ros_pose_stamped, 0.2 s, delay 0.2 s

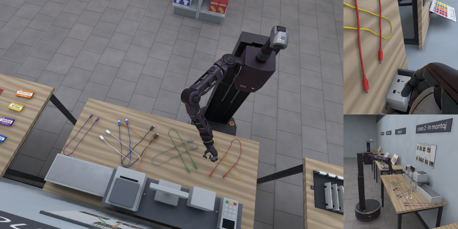R 557 -126 918, 69 -18 -70, 24 97 0, 16, tips 14 20 90, 14 59 91, 5 37 62, -8 34 55, -18 33 50. Base. Camera 914 -365 2210, -43 -4 -90, -22 97 6
pose: {position: {x: 0.5572, y: -0.1257, z: 0.9181}, orientation: {x: 0.113, y: 0.916, z: -0.049, w: 0.382}}
gripper: {position: 0.0155}
thumb: {thumb_x: 0.0140, thumb_y: 0.0196, thumb_z: 0.0903}
index: {index_x: 0.0140, index_y: 0.0589, index_z: 0.0912}
middle: {middle_x: 0.0054, middle_y: 0.0366, middle_z: 0.0624}
ring: {ring_x: -0.0081, ring_y: 0.0339, ring_z: 0.0553}
little: {little_x: -0.0178, little_y: 0.0333, little_z: 0.0498}
base: {forward: 0.0000, left: 0.0000, turn_left: 0.000}

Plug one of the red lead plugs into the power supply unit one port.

pose: {position: {x: 0.6133, y: -0.0768, z: 0.8658}, orientation: {x: 0.196, y: 0.899, z: -0.086, w: 0.383}}
gripper: {position: 0.0156}
thumb: {thumb_x: 0.0146, thumb_y: 0.0194, thumb_z: 0.0903}
index: {index_x: 0.0142, index_y: 0.0594, index_z: 0.0910}
middle: {middle_x: 0.0054, middle_y: 0.0366, middle_z: 0.0625}
ring: {ring_x: -0.0081, ring_y: 0.0340, ring_z: 0.0552}
little: {little_x: -0.0173, little_y: 0.0333, little_z: 0.0492}
base: {forward: -0.0001, left: 0.0001, turn_left: 0.000}
